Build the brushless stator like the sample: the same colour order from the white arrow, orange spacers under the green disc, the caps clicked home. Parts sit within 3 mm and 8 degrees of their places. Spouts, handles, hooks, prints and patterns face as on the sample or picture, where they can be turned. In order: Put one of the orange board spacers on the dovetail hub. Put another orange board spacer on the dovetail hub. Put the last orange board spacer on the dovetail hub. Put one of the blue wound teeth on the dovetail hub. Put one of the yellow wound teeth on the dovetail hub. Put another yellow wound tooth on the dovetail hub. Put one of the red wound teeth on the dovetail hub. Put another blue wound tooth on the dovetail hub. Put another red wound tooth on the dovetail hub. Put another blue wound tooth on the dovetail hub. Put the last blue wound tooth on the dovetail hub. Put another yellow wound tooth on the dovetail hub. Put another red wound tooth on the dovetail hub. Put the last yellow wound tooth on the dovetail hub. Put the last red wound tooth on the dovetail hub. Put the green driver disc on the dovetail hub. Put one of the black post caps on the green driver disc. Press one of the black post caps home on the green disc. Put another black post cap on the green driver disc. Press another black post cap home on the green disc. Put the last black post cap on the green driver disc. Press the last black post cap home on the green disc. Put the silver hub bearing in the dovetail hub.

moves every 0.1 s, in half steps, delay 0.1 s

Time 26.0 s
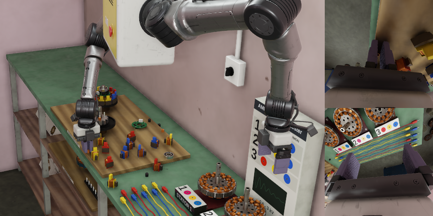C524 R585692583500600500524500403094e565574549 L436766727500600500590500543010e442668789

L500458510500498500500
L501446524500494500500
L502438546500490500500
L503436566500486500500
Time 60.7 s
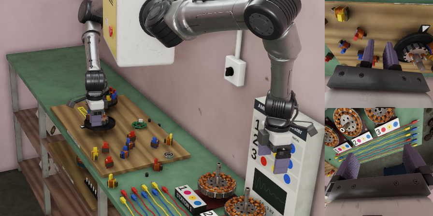C524 R585692583500600500524500403094e565574549 L444744732500600500471500596023e433651798

L510540406500508500500
L509534424500508500500
L506526446
L503516474500502500500e505522478
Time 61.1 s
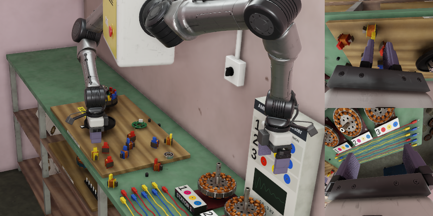C524 R585692583500600500524500403094e565574549 L446752715500600500476500597023e430664784

L500506492
hold
hold
hold
L500512500
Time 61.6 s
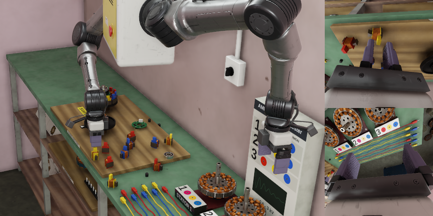C524 R585692583500600500524500403094e565574549 L446753714500600500476500597023e431665783

L500526500
L500532498
L500530500
L500518500
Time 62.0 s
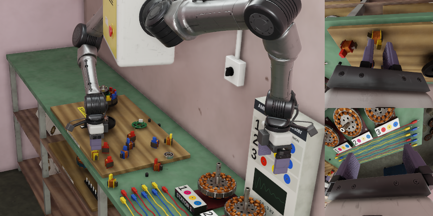C524 R585692583500600500524500403094e565574549 L446758714500600500476500597023e432667781

L500506500
hold
L500500500500500500478
hold
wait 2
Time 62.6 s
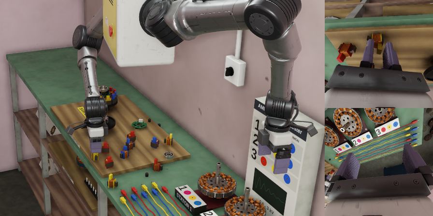C524 R585692583500600500524500403094e565574549 L446759714500600500476500597023e432668780

hold
hold
hold
hold
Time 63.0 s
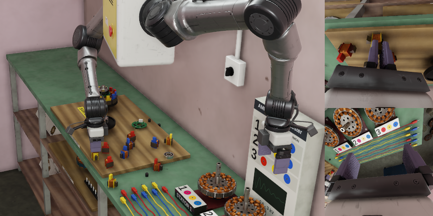C524 R585692583500600500524500403094e565574549 L446759714500600500476500597008e432668780

L500498500
L500490500
L500476502
L500458512500502500500
L499444526500504500500
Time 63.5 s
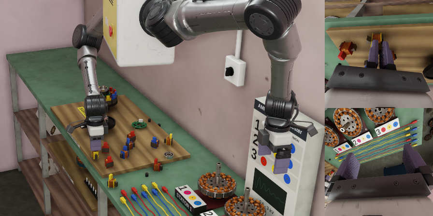C524 R585692583500600500524500403094e565574549 L446756714500600500476500597008e431665783

L498438550500506500500
L499438570500508500500e517440575
L501438584500510500500e527430583
L501438588500510500500e531420581
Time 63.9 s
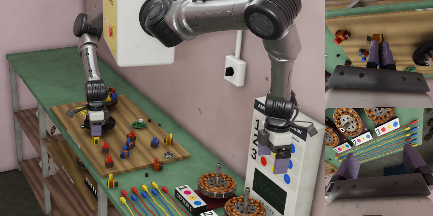C524 R585692583500600500524500403094e564574549 L446742726500600500481500598008e434653798

L499438588500510500500
L499440590500510500500
L498454592500510500500
L501470590500510500500
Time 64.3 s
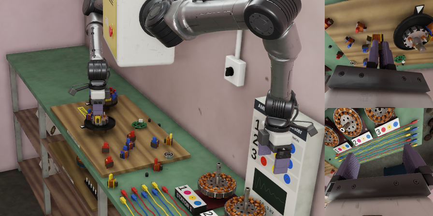C524 R585692583500600500524500403094e565574549 L446729746500600500489500599008e442633813

L501486590500512500500
L499496590500512500500
L499500590502510500500
L501500590502510500500
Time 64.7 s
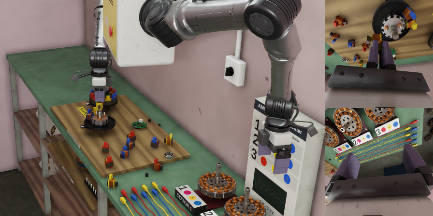C524 R585692583500600500524500403094e565574549 L445727765500600500497500600008e451619821

L501500586500510500500
L499502578500510500500
L498512558
L499524536500504500500
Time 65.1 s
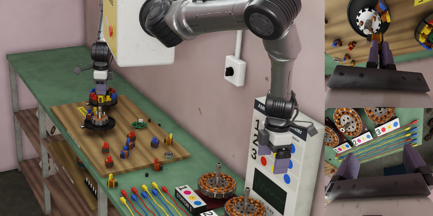C524 R585692583500600500524500403094e565574549 L445727783500600500504500600008e456611823

L499542514
L500554502
L500550498
L500534500
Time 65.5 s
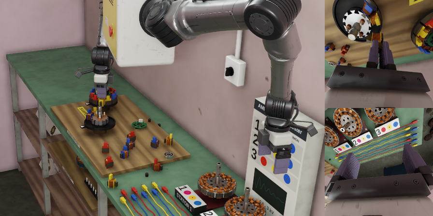C524 R585692583500600500524500403094e565574549 L445737786500600500505500600008e453618821

L500516502
L500504500
hold
hold
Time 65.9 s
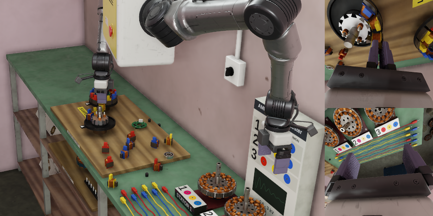C524 R585692583500600500524500403094e565574549 L446740786500600500505500600008e452620821

L500500502
L500502506
L502504506
L502508502
L500510500
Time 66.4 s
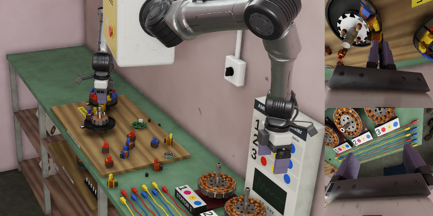C524 R585692583500600500524500403094e565574549 L446741787500600500505500600008e452621820

L500510500500498500500
L500510500
L500510500
L500510500
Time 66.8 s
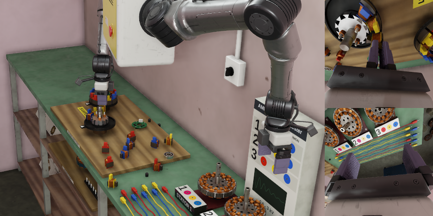C524 R585692583500600500524500403094e565574549 L446743786500600500504500600008e451623820

L500510500
L500512500
L500516500
L500520498
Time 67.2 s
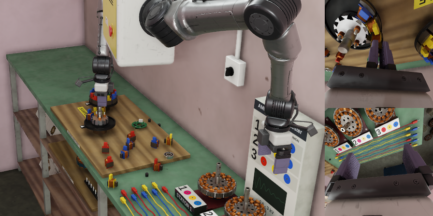C524 R585692583500600500524500403094e565574549 L446744787500600499504501600008e451623819

L500522496
L500526494
L500500494500500500500
L500496490
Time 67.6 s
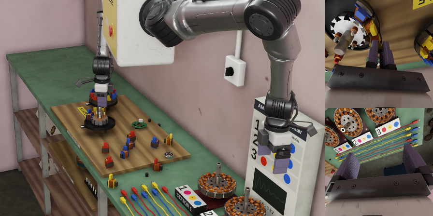C524 R585692584500600500524500403094e565574549 L445745788500600499505501600009e451623820

L502504496
hold
hold
hold
L500500498502500500500
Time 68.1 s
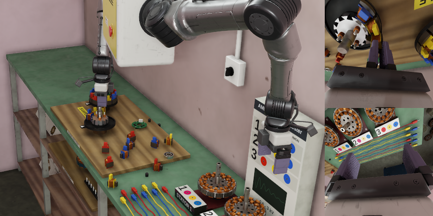C524 R585692583500600500524500403094e565574549 L445744787500600498504502600008e451623819

L500496500
hold
L500496502
hold
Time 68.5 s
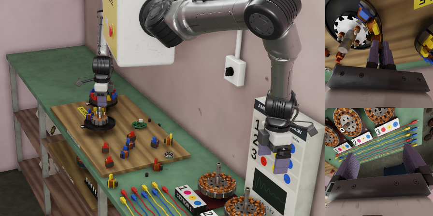C524 R585692583500600500524500403094e565574549 L445744787499600499504501600008e451623820

hold
L500500500
L500502500502502502500
L500504498504502502500
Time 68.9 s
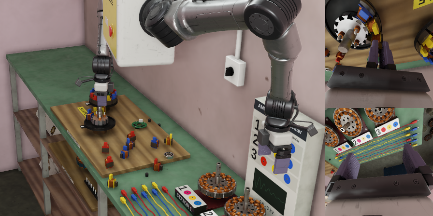C524 R585692583500600500524500403094e565574549 L445744787499600500505500600008e451623820

L500506498
L500510498
L500514500
L500518498
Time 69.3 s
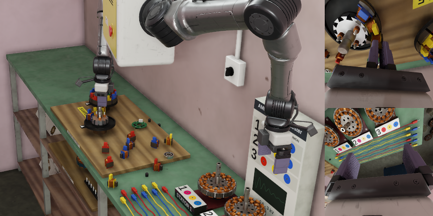C524 R585692583500600500524500403094e565574549 L446744787499600500505500600008e451623819

L500522496
L500500496500500500500
L500498494502500500500
hold
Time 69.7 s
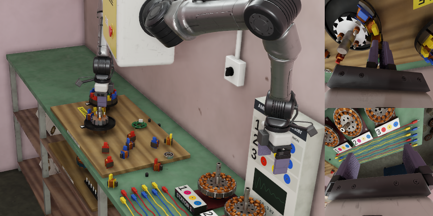C524 R585692583500600500524500403094e565574549 L446744786499600500506500600008e451623819

hold
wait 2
L500496500
L500492500
hold
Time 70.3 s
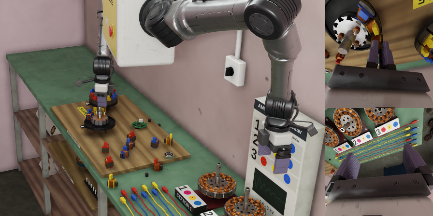C524 R585692583500600500524500403094e565574549 L446744787499600501506499600008e451623820

hold
hold
L500500500502500502500
L500502498502498506500
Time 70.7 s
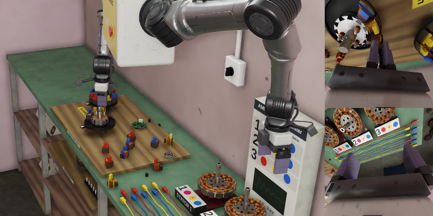C524 R585692583500600500524500403094e565574549 L446743787498600501506499600008e451623820

L500504498502498506500
L498508498
L498510500
L500510500
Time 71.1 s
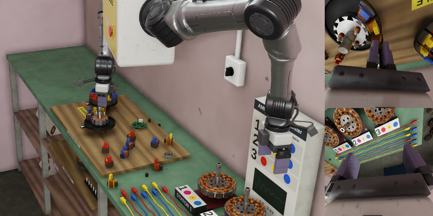C524 R585692583500600500524500403094e565574549 L446744786495600502505498600008e451624819

L500514500
L500518500
L500522498
L500500496500500500500
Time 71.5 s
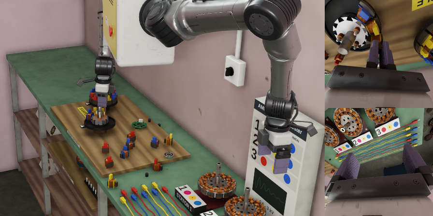C524 R585692583500600500524500403094e565574549 L446744787495600501505500600008e451624819

L500498494502500500500
hold
hold
hold
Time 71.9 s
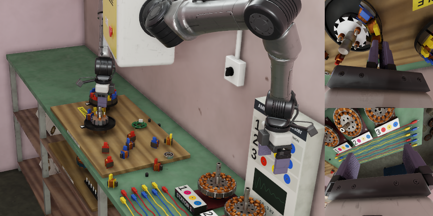C524 R585692583500600500524500403094e565574549 L446744786495600502505499600008e451624819

L500500500
hold
L500496500
L500492500
hold
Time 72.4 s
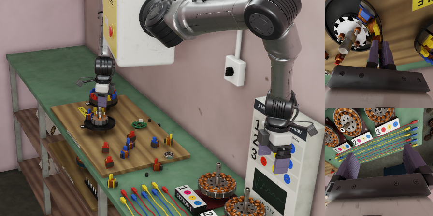C524 R585692583500600500524500403094e565574549 L446744786495600502505499600008e451623820

hold
hold
L498500498
L498502496500502502500
L498506496
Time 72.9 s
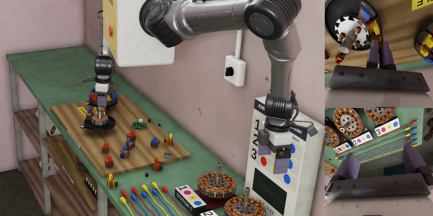C524 R585692583500600500524500403094e565574549 L445744786495600501505499600008e451623820

L500508498500500502500
L498508500
L500510502
L500510502
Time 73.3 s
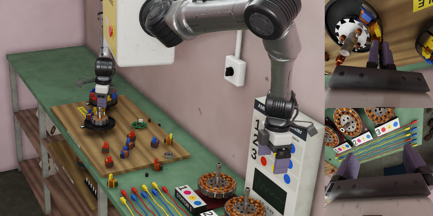C524 R585692583500600500524500403094e565574549 L445745786494600501505499600008e450625819

L500510502
L500512500
L500514500
L498514500
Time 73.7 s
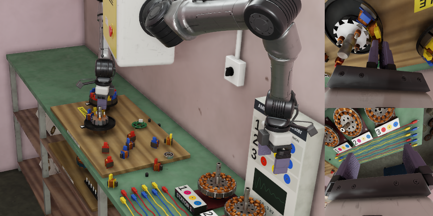C524 R585692583500600500524500403094e565574549 L445747786494600501505499600008e450626818

L498514500
L498514500
L498514500
L498512500
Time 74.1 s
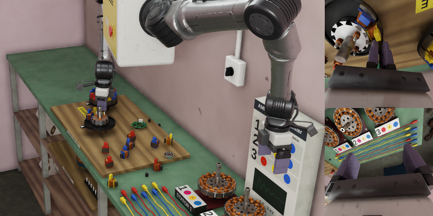C524 R585692583500600500524500403094e565574549 L445749786494600501505499600008e450628818

hold
L498506500
L498502500
L498500500
